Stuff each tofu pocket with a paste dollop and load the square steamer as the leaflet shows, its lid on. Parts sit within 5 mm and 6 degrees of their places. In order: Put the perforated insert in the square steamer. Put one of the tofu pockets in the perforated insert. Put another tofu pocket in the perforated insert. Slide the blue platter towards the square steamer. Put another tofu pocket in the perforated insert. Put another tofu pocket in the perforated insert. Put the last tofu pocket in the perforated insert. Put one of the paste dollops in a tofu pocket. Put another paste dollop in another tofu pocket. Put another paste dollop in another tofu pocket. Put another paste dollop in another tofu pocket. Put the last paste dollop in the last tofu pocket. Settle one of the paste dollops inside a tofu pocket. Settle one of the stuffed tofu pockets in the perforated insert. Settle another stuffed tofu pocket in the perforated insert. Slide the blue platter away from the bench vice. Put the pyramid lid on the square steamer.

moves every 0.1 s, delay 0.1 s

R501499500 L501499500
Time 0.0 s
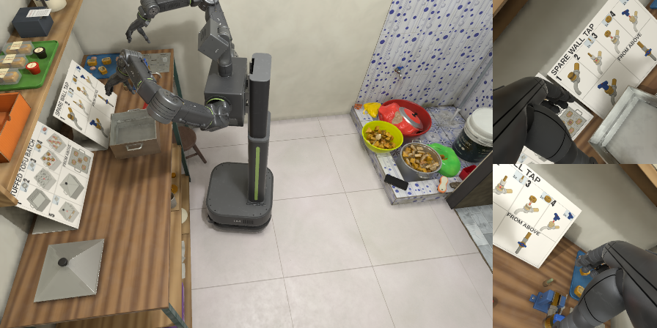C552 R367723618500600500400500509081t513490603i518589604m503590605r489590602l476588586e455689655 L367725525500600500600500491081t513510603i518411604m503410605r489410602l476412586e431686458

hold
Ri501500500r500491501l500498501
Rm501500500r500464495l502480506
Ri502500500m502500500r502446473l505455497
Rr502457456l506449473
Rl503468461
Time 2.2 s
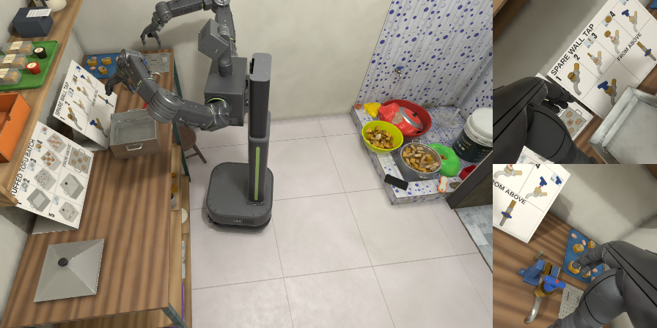C552 R378741641499600500402499518075t513497605i520583605m505584605r491534555l482533550e470700668 L367725525500600500600500491081t513510603i518411604m503410605r489410602l476412586e431686458

R524539547501506500500
R523537544501505499500e523561521
R520536542501504499500e521548513
R517538543501503499500e524522504
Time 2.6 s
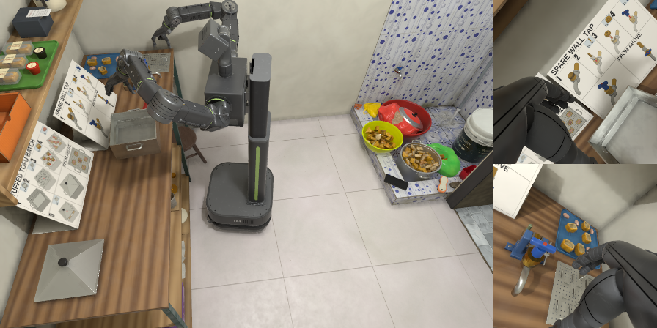C552 R386754657499600500403499524075t513496604i520583605m505583605r491534555l482533550e480719677 L367725525500600500600500491081t513510603i518411604m503410605r489410602l476412586e431686458

R512540546502502499500e523502499
R501541549503500499500e508504500
R485539548503496500500e488526505
R467536543503492500500e469560508
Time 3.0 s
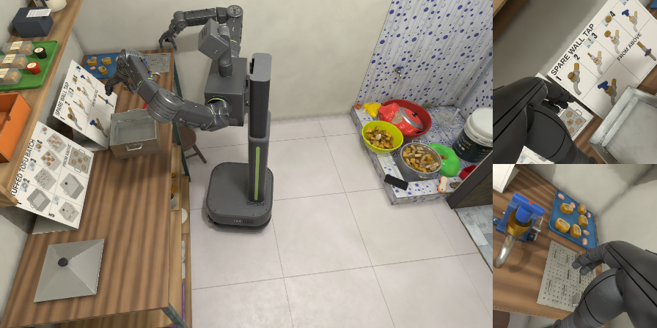C552 R389767672499600501404499526075t513496605i520583605m505583605r491534555l482533550e487724678 L367725525500600500600500491081t513510603i518411604m503410605r489410602l476412586e431686458

R456534539504489500500e453585504
R450532535504487500500e442588495
R448532532504486500500e435576484
R447531529504486500500e430553478
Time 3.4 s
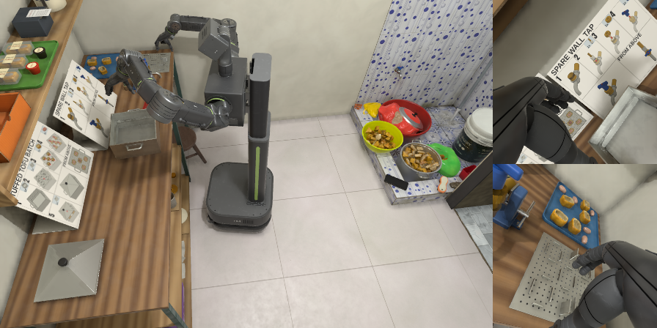C552 R377779686499600503401499515075t513496605i520583605m505583605r491534555l482533550e474747679 L366725525500600500600500491081t513510603i518411604m503410605r489410602l476412586e431686459

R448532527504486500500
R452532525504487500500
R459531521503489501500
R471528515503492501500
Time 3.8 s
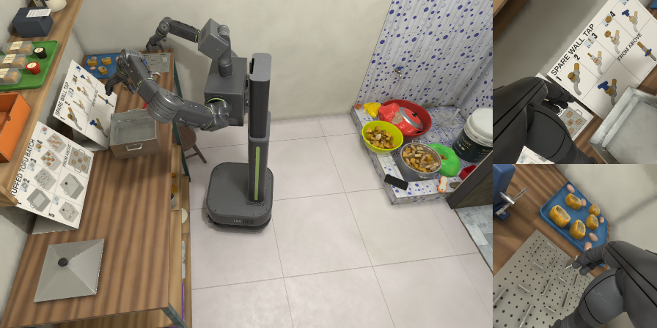C552 R360790697499600506400499499075t513496605i520583605m505583605r491534555l482533550e452761672 L367725525500600500600500491081t513510603i518411604m503410605r489410602l476412586e431686458

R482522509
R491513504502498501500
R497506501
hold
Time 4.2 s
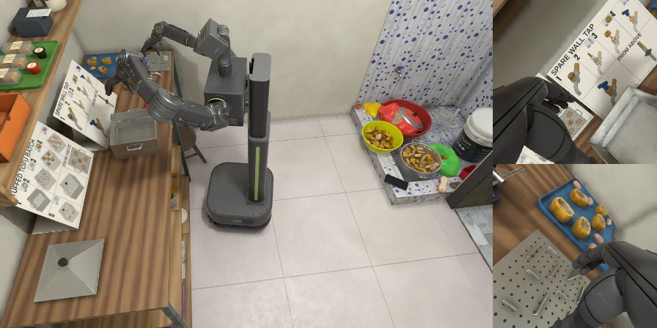C552 R351798701498600508400499492075t513496605i520583605m505583605r491534555l482533550e440761666 L367725525500600500600500491081t513510603i518411604m503410605r489410602l476412586e431686458

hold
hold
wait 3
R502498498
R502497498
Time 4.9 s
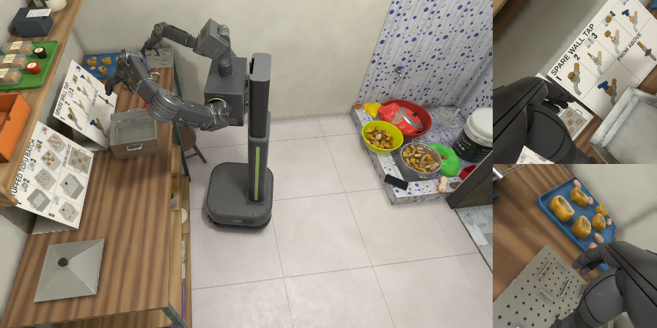C552 R351798701498600509400498492075t513496605i520583605m505583605r491534555l482533550e439762665 L367725525500600500600500491081t513510603i518411604m503410605r489410602l476412586e431686458

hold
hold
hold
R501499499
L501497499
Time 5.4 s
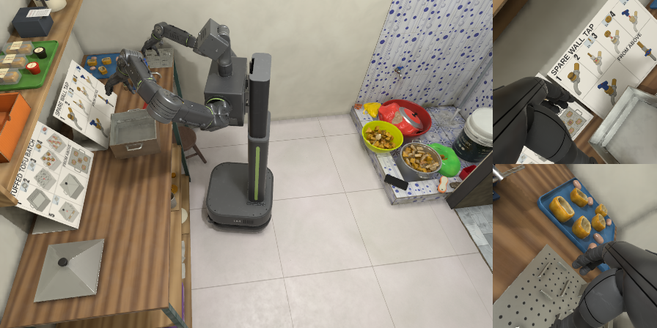C552 R351798701498600509400498492075t513496605i520583605m505583605r491534555l482533550e440762666 L367725525500600500600500491081t513510603i518411604m503410605r489410602l476412586e431686458

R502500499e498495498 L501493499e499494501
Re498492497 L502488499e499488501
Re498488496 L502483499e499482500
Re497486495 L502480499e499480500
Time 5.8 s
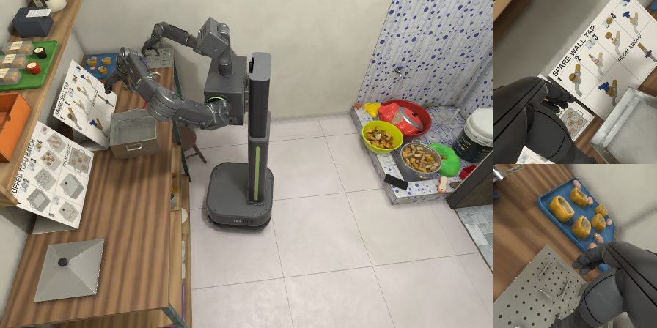C552 R351798701498600509400498492075t513496605i520583605m505583605r491534555l482533550e440761665 L367723525500600500600500491081t513510603i518411604m503410605r489410602l476412586e431684459

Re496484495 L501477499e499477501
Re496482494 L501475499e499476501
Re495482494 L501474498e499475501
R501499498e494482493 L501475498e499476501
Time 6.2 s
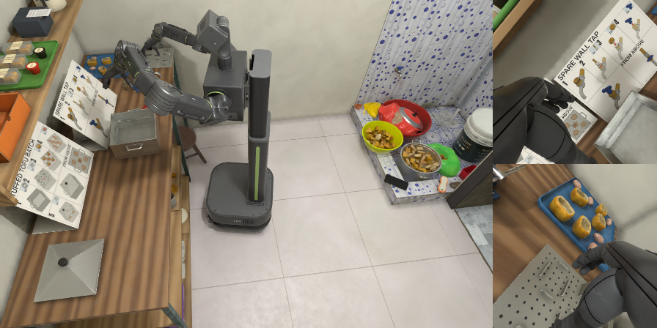C552 R351798701498600508400498492075t513496605i520583605m505583605r491534555l482533550e439756664 L367715525500600500600500491081t513510603i518411604m503410605r489410602l476412586e431677458

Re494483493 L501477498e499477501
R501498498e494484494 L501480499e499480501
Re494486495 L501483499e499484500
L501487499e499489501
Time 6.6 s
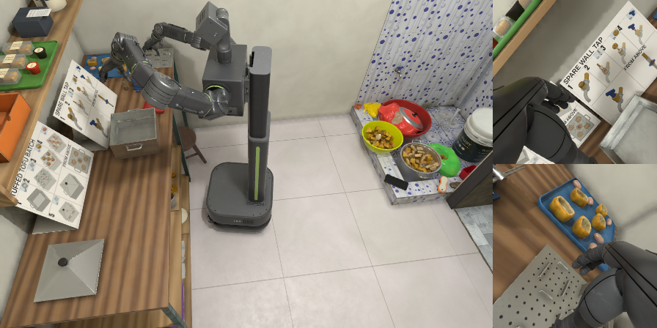C552 R351798701498600508400498492075t513496605i520583605m505583605r491534555l482533550e438750662 L367707525500600500600500491081t513510603i518411604m503410605r489410602l476412586e431669458

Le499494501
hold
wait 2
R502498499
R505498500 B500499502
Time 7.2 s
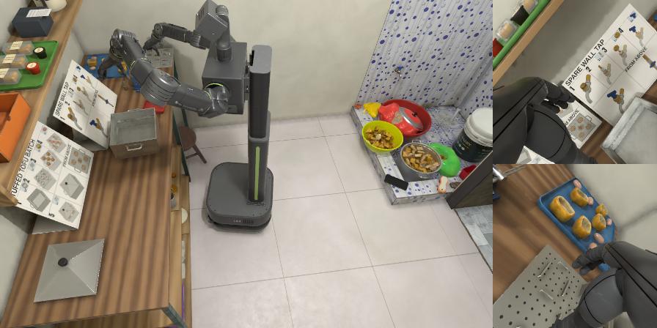C552 R351798701498600509400498492075t513496605i520583605m505583605r491534555l482533550e438748662 L367705525500600500600500491081t513510603i518411604m503410605r489410602l476412586e431666458

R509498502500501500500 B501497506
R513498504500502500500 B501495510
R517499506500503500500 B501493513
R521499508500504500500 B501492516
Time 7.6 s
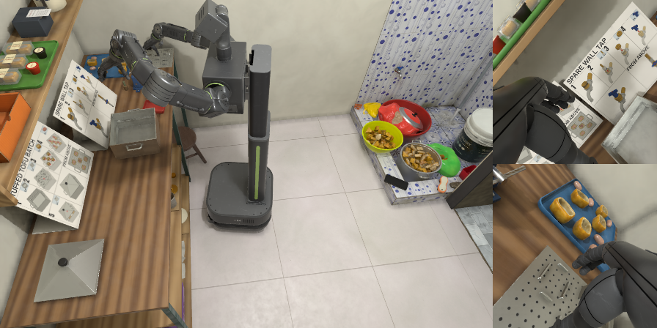C552 R351798701498600509400498491075t513496605i520583605m505583605r491534555l482533550e438749663 L367705524500600500600500493081t513510603i518411604m503410605r489410602l476412586e432666459

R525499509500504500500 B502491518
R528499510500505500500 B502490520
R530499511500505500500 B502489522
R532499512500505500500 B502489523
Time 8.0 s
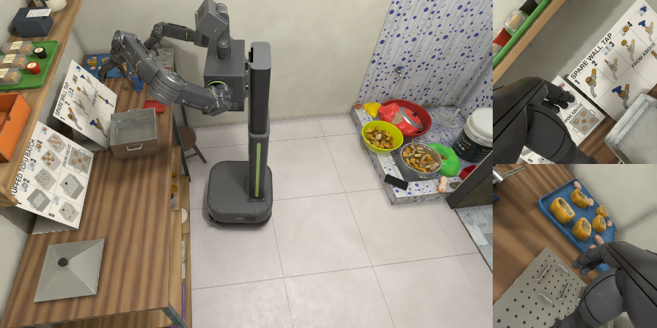C552 R350798701498600509400498491075t513496605i520583605m505583605r491534555l482533550e441750669 L368705522500600500600500498081t513510603i518411604m503410605r489410602l476412586e437666460

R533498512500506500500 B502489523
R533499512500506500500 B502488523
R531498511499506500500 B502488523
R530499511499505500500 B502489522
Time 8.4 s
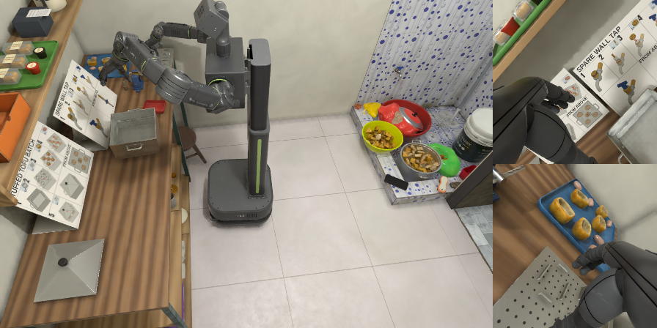C552 R350798700497600509400498491075t513496605i520583605m505583605r491534555l482533550e444749677 L370705518500600500600500505081t513510603i518411604m503410605r489410602l476412586e442666461

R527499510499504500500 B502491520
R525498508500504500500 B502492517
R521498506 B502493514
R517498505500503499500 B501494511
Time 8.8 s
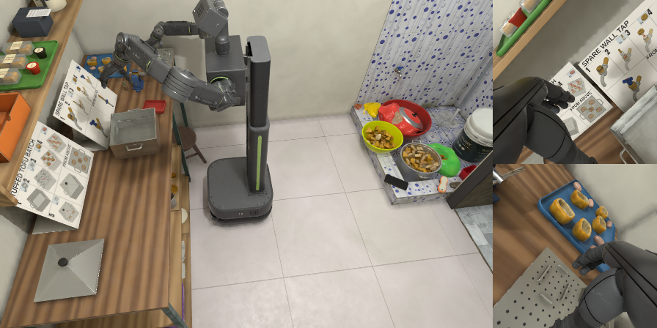C552 R350798700497600509400498491075t513496605i520583605m505583605r491534555l482533550e446745683 L371705515500600500599500510081t513510603i518411604m503410605r489410602l476412586e447666462

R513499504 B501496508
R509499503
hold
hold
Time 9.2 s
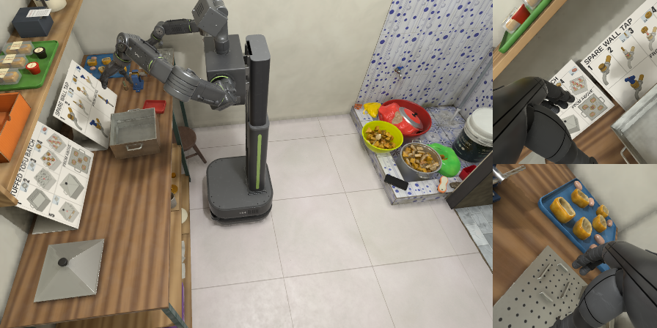C552 R351798701498600508400499491075t513496605i520583605m505583605r491534555l482533550e446741686 L371705515500600500599500512081t513510603i518411604m503410605r489410602l476412586e449666463

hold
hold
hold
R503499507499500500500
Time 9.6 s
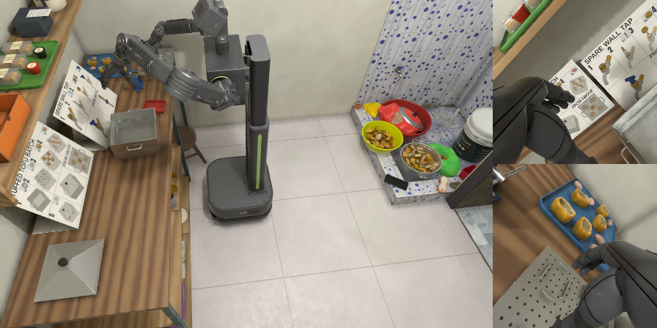C552 R351798701498600509400499491075t513496605i520583605m505583605r491534555l482533550e446741686 L371705515500600500599500512081t513510603i518411604m503410605r489410602l476412586e449666463

R505499516497500500500
R507499527495501500500
R508499534494501500500
R508500532495501500500
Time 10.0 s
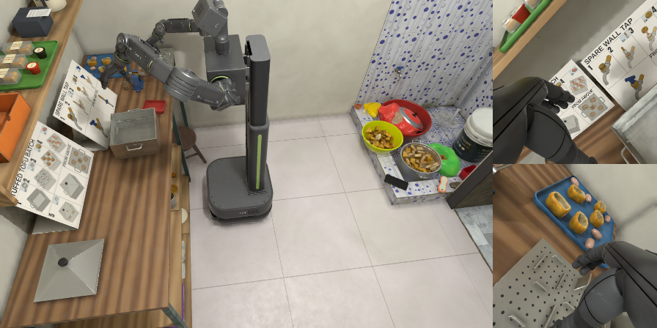C552 R352798706498600505400499491075t513496605i520583605m505583605r491534555l482533550e446742686 L372705515500600500599500512081t513510603i518411604m503410605r489410602l476412586e449666463

R507500527496500500500
R505500516
hold
hold
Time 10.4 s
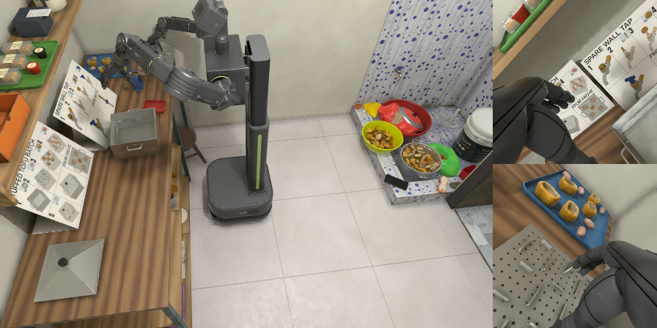C552 R354798715498600500400498492075t513496605i520583605m505583605r491534555l482533550e442745684 L371705515500600500599500512081t513510603i518411604m503410605r489410602l476412586e449666463

hold
hold
R501506499
R501515499
R501523498
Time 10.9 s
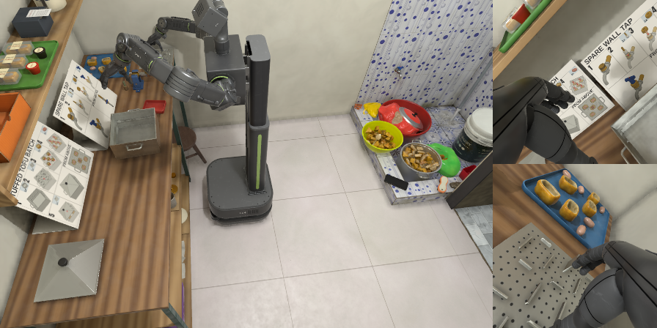C552 R354799715498600500400498492075t513496605i520583605m505583605r491534555l482533550e442745683 L372705515500600500599500512081t513510603i518411604m503410605r489410602l476412586e449666463

R501527498500500499500
R501525498
R501521498
R501512499
